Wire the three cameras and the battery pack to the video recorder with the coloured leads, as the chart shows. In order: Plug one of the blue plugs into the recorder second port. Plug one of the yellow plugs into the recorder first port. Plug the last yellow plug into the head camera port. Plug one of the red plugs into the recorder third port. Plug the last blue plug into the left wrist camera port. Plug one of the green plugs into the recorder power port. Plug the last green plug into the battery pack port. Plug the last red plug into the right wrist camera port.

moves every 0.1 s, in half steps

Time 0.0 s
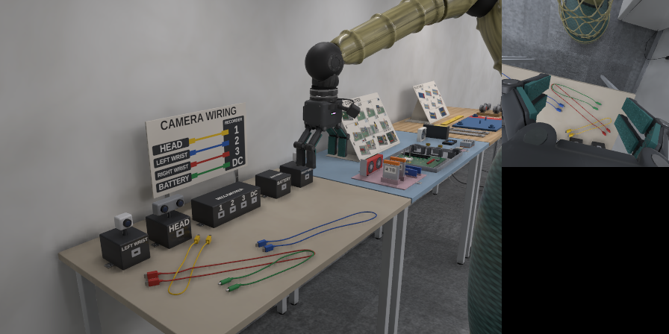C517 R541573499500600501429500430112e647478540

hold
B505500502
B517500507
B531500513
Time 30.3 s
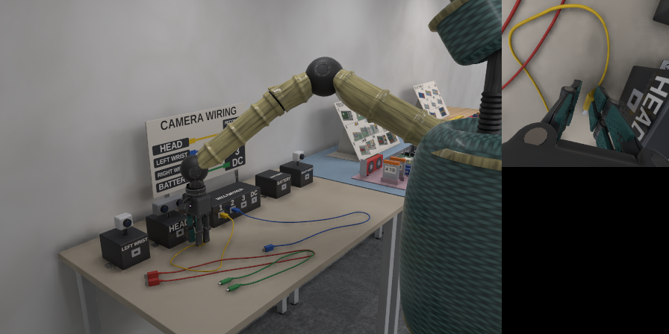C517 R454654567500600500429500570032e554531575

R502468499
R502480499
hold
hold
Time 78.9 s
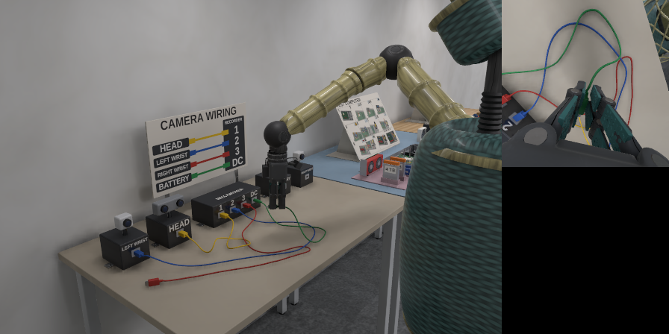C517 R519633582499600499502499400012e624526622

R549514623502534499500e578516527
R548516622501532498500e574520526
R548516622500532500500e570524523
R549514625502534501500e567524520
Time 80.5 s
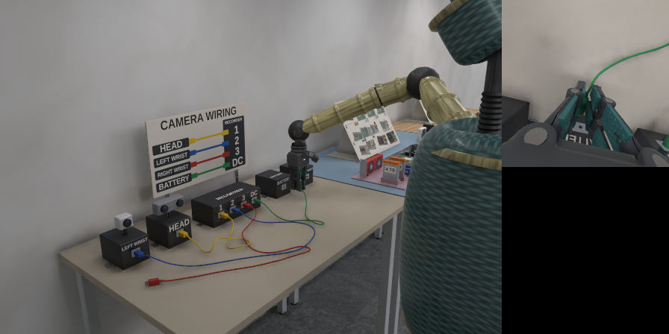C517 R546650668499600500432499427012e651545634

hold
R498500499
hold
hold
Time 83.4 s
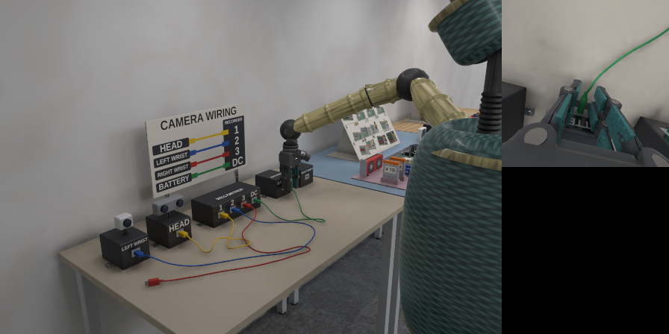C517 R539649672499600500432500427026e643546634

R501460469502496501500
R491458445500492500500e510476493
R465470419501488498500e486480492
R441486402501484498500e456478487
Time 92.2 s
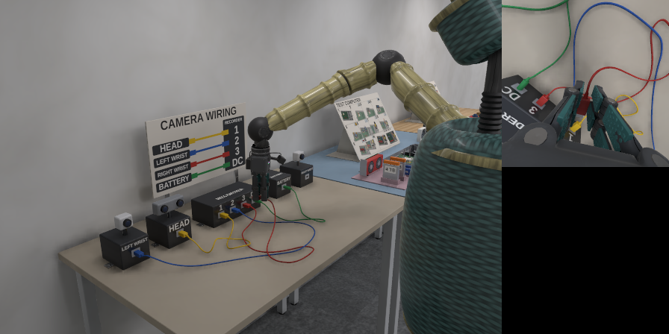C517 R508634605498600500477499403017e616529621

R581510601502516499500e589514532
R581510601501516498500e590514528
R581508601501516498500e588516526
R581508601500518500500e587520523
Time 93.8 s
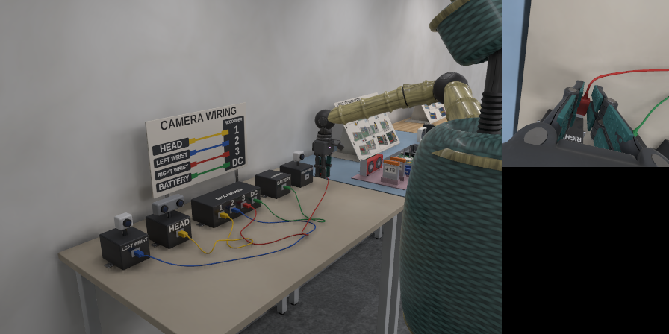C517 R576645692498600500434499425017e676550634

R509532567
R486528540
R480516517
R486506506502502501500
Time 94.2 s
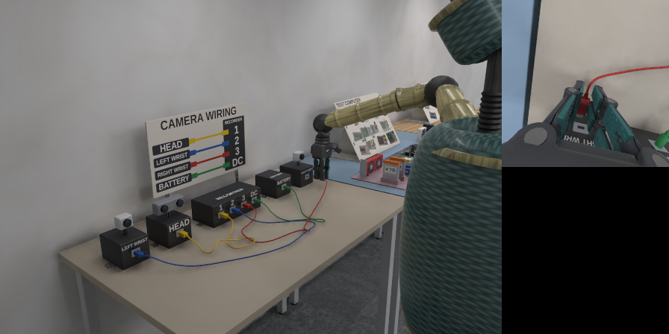C517 R575651700499600501433500426017e670553636

R491500502
R496500501
hold
hold
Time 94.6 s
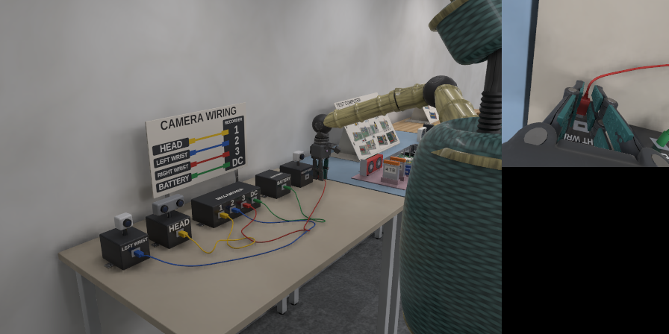C517 R574651701499600501432500427017e669553636

hold
hold
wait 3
R499496498
hold
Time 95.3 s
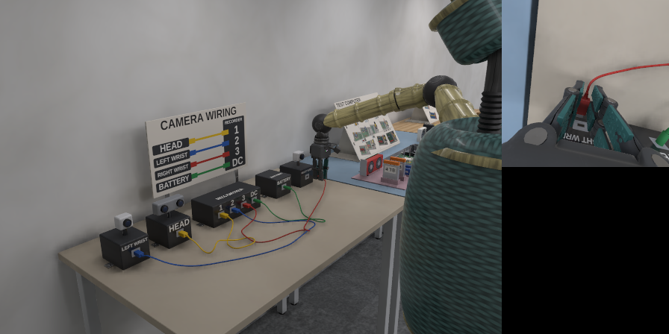C517 R574651700499600501432500427017e669553636

hold
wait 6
R487502500499500498500
R477506501
R474506505499498498500
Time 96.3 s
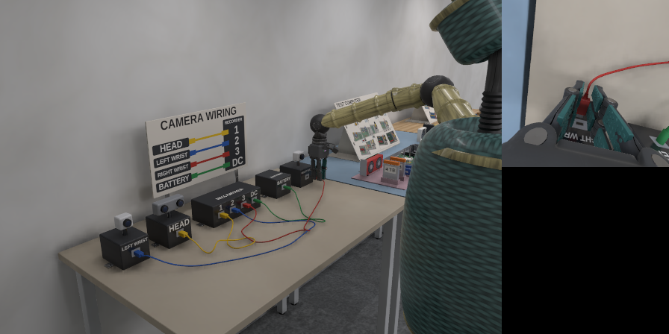C517 R572651701500600500432500427017e665553636

R479500506
R488498507
R490498507
R487498509
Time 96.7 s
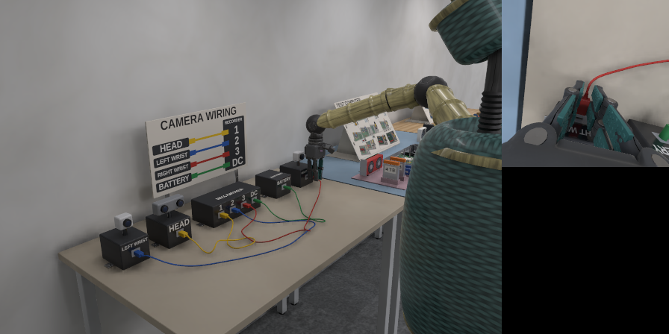C517 R569652703500600500433500426017e660553637

R485498510
R485498510
R486498511
hold
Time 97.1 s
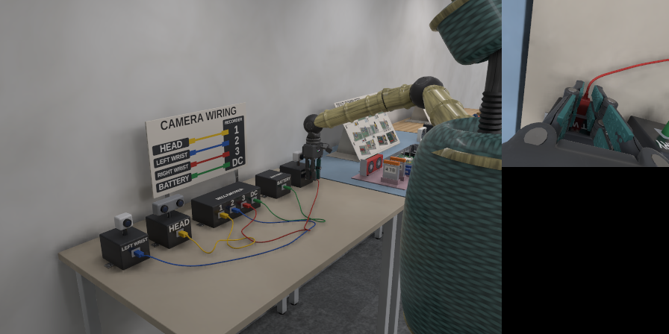C517 R567652704501600499433500426017e657554637

hold
hold
hold
R498498501e508508502
R501498498e513502500
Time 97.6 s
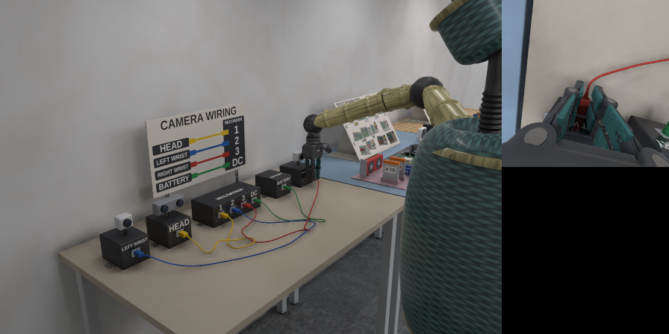C517 R567652704501600500433500426017e657554637

R501498496e508500500
R501498496
hold
hold
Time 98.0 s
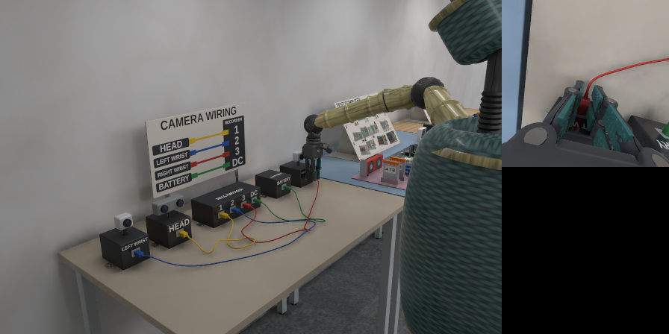C517 R567652704500600500433500426017e658554637

R499498496500500500514
hold
R501498498
hold
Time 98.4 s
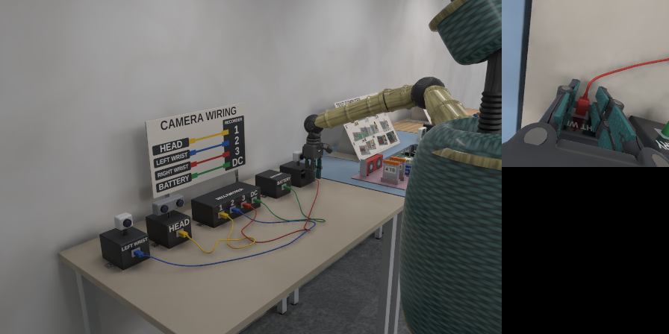C517 R567652704500600500432500426031e659554637

R502492499
R504478495
R515460486
R529444471
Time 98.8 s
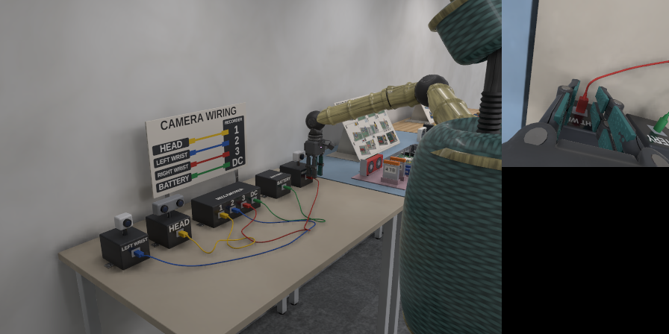C517 R569646702500600501432500426031e661552636

R548432456500500500519e577476485
R565424442e602478478
R572424438e607488475
R567432441e597496476
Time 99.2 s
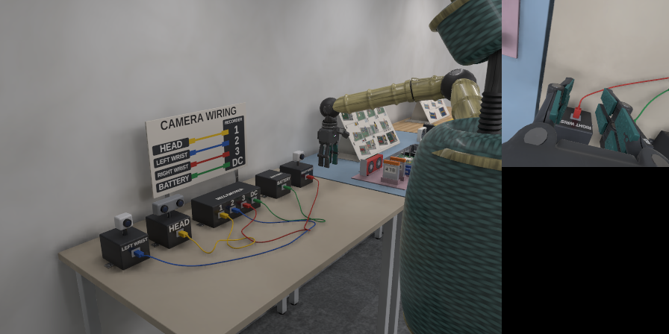C517 R581632692499600501432500426050e682548631

R551448453e572504482
R537464467
R523482480
R509492490
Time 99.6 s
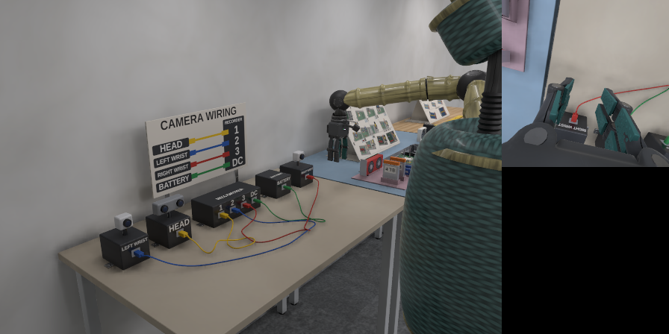C517 R589624684499600501433500426050e694549628

hold
hold
hold
hold
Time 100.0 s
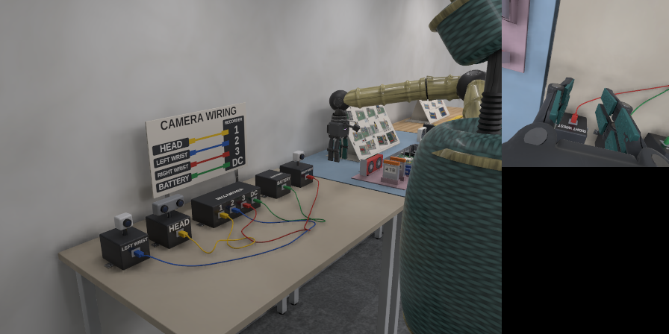C517 R590624684500600500432500426050e694548628

hold
hold
hold
hold
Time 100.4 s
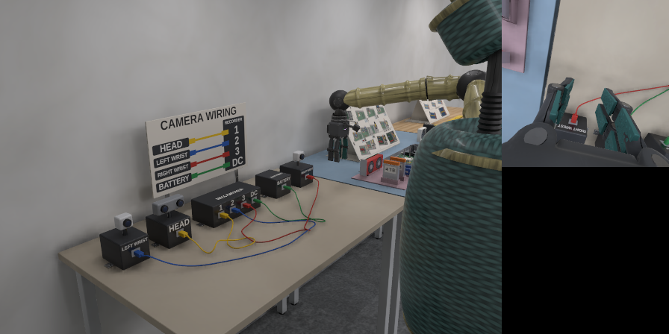C517 R590624684500600500432500426050e694548628

hold
hold
hold
hold
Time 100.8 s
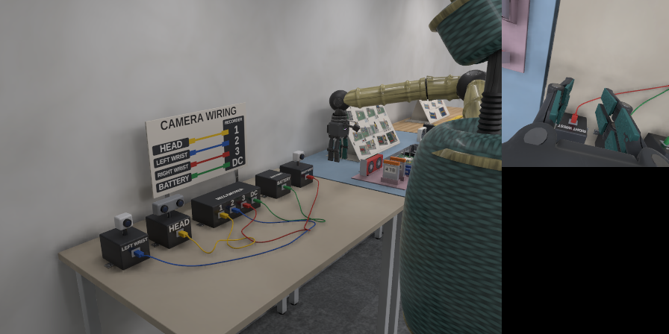C517 R590624684500600500432500426050e694548628

done
